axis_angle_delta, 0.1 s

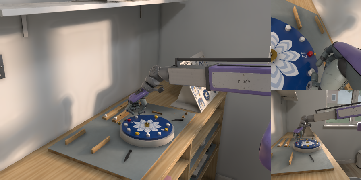R 743 -75 70, 0 0 -100, 66 76 0, 3, tips 18 32 104, 19 64 104, 6 34 82, -8 30 74, -17 31 66. Base. Camera 69 958 650, 52 -79 -34, -83 -55 1

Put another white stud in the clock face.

position: 1.1 0.2 1.7; rotation: 0.00 0.01 -1.00 6.5; gripper: 0.3; thumb: 0.0 0.0 0.0; index: 0.0 0.0 0.0; middle: 0.0 0.1 0.3; ring: -0.1 0.1 0.3; little: 0.0 0.1 0.2
base: 0.0 0.0 0.0
